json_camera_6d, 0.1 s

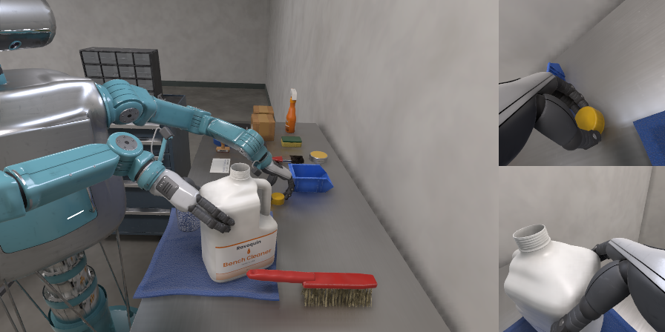R -74 92 615, 61 43 66, 51 42 -75, 96, tips 16 -15 121, 21 109 122, 4 107 125. L 98 102 949, -3 88 47, -96 10 -25, 41, tips 16 -17 124, 21 -73 125, 4 -73 125. Camera 1456, 3 -88 -47
{"right": {"position": [-0.074, 0.092, 0.615], "rotation": [0.600, -0.799, -0.041, 0.514, 0.424, -0.746], "gripper": 0.096, "thumb": [0.016, -0.015, 0.121], "index": [0.021, 0.109, 0.122], "middle": [0.004, 0.107, 0.125]}, "left": {"position": [0.098, 0.102, 0.949], "rotation": [0.265, 0.458, -0.848, -0.964, 0.095, -0.250], "gripper": 0.041, "thumb": [0.016, -0.017, 0.124], "index": [0.021, -0.073, 0.125], "middle": [0.004, -0.073, 0.125]}}

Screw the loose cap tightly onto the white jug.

{"right": {"position": [-0.073, 0.093, 0.615], "rotation": [0.601, -0.798, -0.041, 0.511, 0.423, -0.749], "gripper": 0.094, "thumb": [0.015, -0.004, 0.123], "index": [0.021, 0.102, 0.124], "middle": [0.004, 0.099, 0.126]}, "left": {"position": [0.099, 0.102, 0.949], "rotation": [0.265, 0.458, -0.848, -0.964, 0.095, -0.250], "gripper": 0.026, "thumb": [0.016, -0.033, 0.121], "index": [0.021, -0.065, 0.124], "middle": [0.004, -0.068, 0.124]}}
